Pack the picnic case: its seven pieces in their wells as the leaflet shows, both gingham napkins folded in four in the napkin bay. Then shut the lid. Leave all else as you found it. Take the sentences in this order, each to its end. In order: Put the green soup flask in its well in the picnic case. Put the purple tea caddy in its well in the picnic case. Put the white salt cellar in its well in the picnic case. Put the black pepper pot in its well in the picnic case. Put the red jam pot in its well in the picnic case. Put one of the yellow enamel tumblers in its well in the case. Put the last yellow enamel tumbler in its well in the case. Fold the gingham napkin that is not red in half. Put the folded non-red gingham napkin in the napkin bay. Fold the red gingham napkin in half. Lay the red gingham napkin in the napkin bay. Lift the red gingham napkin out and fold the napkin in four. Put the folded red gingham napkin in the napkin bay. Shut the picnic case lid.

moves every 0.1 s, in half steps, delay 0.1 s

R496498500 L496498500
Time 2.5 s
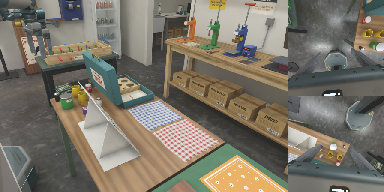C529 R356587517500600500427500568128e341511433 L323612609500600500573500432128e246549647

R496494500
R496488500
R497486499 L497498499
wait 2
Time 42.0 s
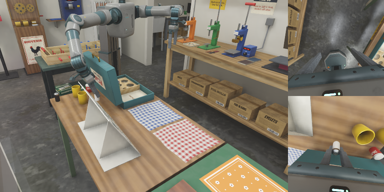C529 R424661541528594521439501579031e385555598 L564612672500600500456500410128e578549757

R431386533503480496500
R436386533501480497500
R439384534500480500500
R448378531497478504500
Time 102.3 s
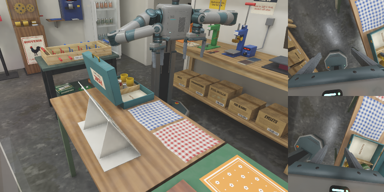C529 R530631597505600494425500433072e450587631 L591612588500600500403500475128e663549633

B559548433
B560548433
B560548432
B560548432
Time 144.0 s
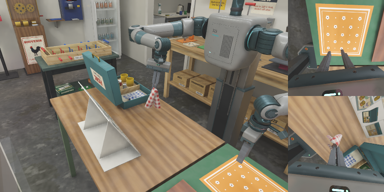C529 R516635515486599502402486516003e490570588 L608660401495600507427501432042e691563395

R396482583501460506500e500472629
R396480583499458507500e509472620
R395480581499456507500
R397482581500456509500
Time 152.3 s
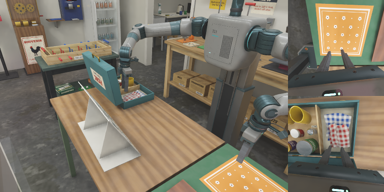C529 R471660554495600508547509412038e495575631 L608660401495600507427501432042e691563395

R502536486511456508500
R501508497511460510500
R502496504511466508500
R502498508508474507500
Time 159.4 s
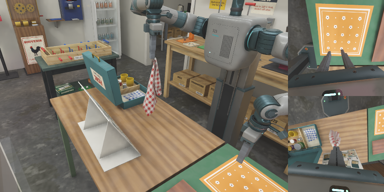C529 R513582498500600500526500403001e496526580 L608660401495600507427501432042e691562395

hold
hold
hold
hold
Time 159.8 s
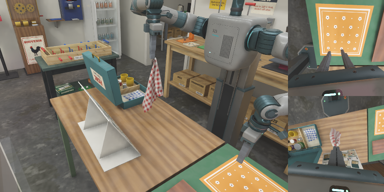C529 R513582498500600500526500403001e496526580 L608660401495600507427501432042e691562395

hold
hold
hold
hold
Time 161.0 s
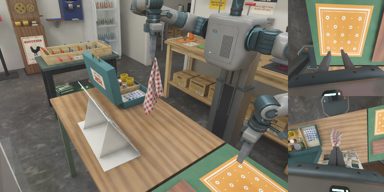C529 R513582498500600500526500403001e496526580 L608660401495600507427501432042e691562395

hold
hold
hold
hold
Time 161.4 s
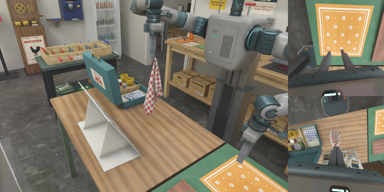C529 R513582498500600500526500403001e496526580 L608660401495600507427501432042e691562395

hold
hold
hold
hold
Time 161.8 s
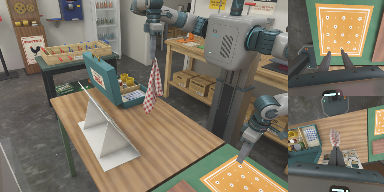C529 R513582498500600500526500403001e496526580 L608660401495600507427501432042e691562395

hold
hold
hold
hold
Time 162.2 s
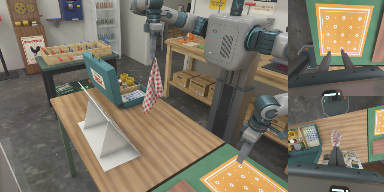C529 R513582498500600500526500403001e496526580 L608660401495600507427501432042e691562395

hold
hold
hold
hold
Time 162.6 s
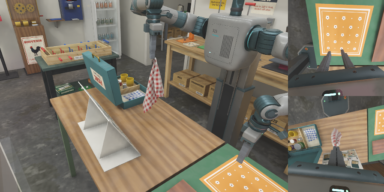C529 R513582498500600500526500403001e496526580 L608660401495600507427501432042e691562395

hold
hold
hold
hold
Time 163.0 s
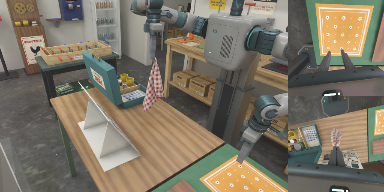C529 R513582498500600500526500403001e496526580 L608660401495600507427501432042e691562395

hold
hold
hold
hold
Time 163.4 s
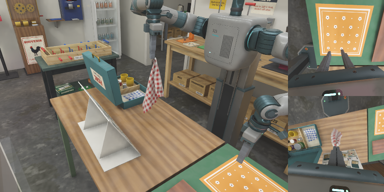C529 R513582498500600500526500403001e496526580 L608660401495600507427501432042e691562395

hold
hold
hold
hold
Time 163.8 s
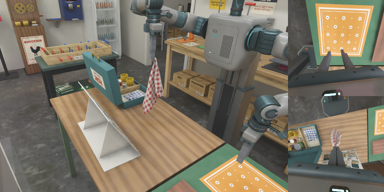C529 R513582498500600500526500403001e496526580 L608660401495600507427501432042e691562395

hold
R498498505500512500500 L489488519504498505508
R495498507500522500500 L475478536509494509500
R491498509500534500500 L461464558512492516500
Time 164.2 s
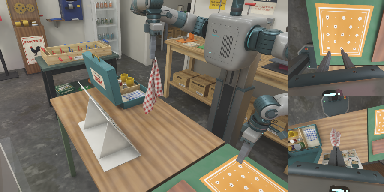C529 R513582498500600500525500403001e496526581 L608659401495600507427501432050e691562395

R489498510500538500500 L454456571516490519500
R488498512500542500500 L449452578518490523500
R488498512500544500500 L446450581520488524500
R487498511498544501500 L446450581520488524500
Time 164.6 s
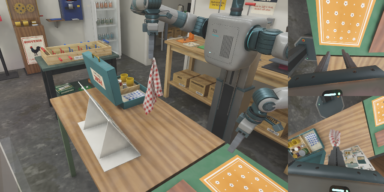C529 R511582499500600500503500400001e496525582 L600653412484597515431500428050e692562395

R487500511498544501500e503488510 L445450580520488524500
R487500511500544500500e503490510 L442450579520490524500
R488498512500544500500 L441452580520490524500
R487498511500544500500 L435456578521488525500
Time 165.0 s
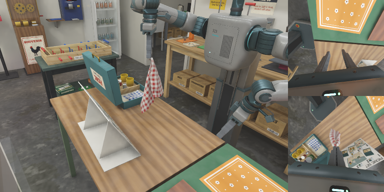C529 R508582500500600500472500404001e496523585 L589643428467591526437499422050e692562395

R487498511500544500500 L432460575521488525500
R487498511500542500500 L426464573518490523500
R487498511500542500500 L423468570515492522500e445506487
R488498512500544500500 L419474568512492521500e435504485
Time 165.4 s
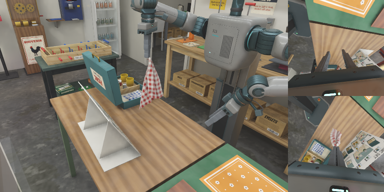C529 R506582502500600500448500415001e496522586 L576637440453582533443500418050e686563393

R488500512500544500500 L418480564511494519500e429510485
R488500512498544501500 L416484560511494519500
R488498512498544501500 L414486557511494519500
R490498511500544500500 L414490557511494519500
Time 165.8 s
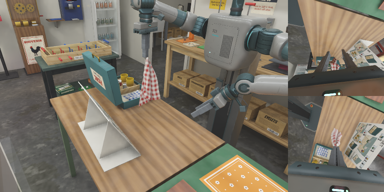C529 R503583503500600500427500432001e496521588 L561633451442573537446500416050e673566391

R489498510500544500500 L413488555510494520500
R489498510500542500500 L413490555510492520500
R487498511500542500500 L412490553511492519500e420546505
R488498512500544500500e503490507 L411490554510492517500
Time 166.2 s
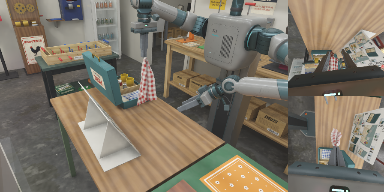C529 R501582505500600500411500454001e497520590 L545632460433564538449499414050e660574391

R488498512500544500500 L411488554509494518500
R488498512500544500500 L412488553509494518500
R489498510498544501500 L414488552510494520500
R489498510500544500500 L418490551511492519500
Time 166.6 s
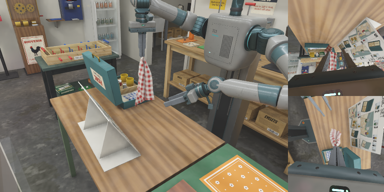C529 R499583506500600500402500480001e497518592 L529630470426554540452499412050e646584394

R489498510500542500500 L421490549510492517500
R492498511500534500500 L434492538507494514500e448562531
R495498507500526500500 L452492530505496511500e460542523
R498498505500516500500 L473494517e476526516
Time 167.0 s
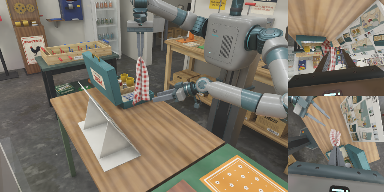C529 R497582507500600500400500502001e497518593 L517629477420545540455500410050e638594398

L491498509502498504500e490514507
hold
hold
hold
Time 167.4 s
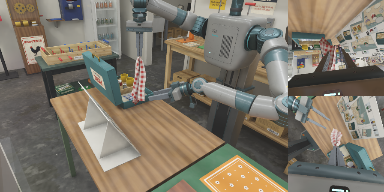C529 R496582508501600500400501509001e497517593 L513629479419542540457501410050e635598400

hold
hold
hold
hold
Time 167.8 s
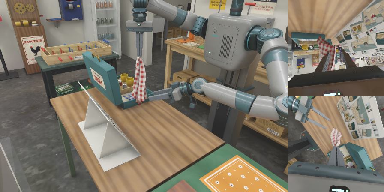C529 R496582508501600500400501509001e498517593 L513629479418542540457500410050e635598400

hold
hold
hold
hold
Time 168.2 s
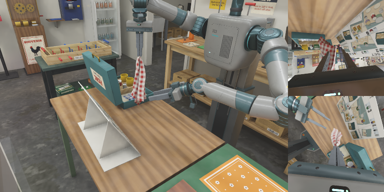C529 R496582508501600500400500509001e497517593 L513629479418542539457500410050e635598400

hold
hold
hold
hold
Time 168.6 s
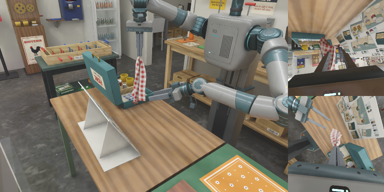C529 R496582508501600500400500509001e498517593 L513629479418542539457500410050e635598400

hold
L483508510498500501480
L465522519
L447534528
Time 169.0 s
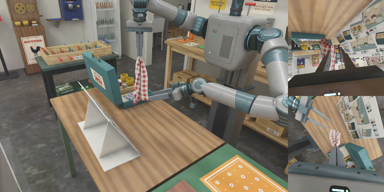C529 R497582508500600500400500509001e498517593 L512630480418542539457500410030e633599402

L443538529
L450532524
L462524518e460514523
L474518515e470508517
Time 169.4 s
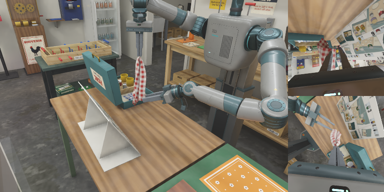C529 R496583508501600500400501509001e497517593 L502636484418542539456500410030e624604407

L479512512
L488508508
hold
L501500502
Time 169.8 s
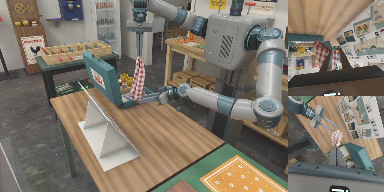C529 R496582508500600500400500509001e497517593 L498638486418542539456500410030e622605408

hold
hold
hold
hold
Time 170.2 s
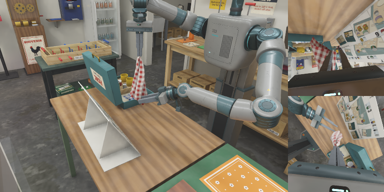C529 R496582508501600500400501509001e497517593 L498639486418542539457500410030e621605409

hold
hold
hold
hold
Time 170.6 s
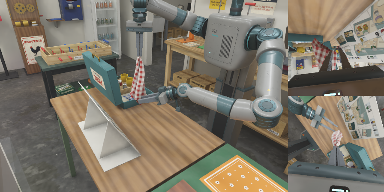C529 R496582508501600500400501509001e497517593 L498639486418542539457500410030e621605409

hold
hold
hold
hold
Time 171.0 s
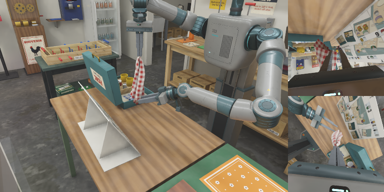C529 R496582508501600500400501509001e497517593 L498639486418542539457500410030e621605409

hold
hold
L503498501
hold
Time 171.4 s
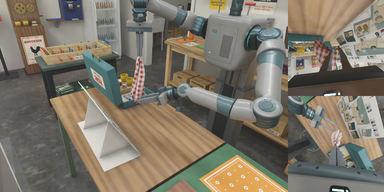C529 R496582508501600500400501509001e497517593 L498639486418542539457500410030e621605409

hold
hold
hold
hold
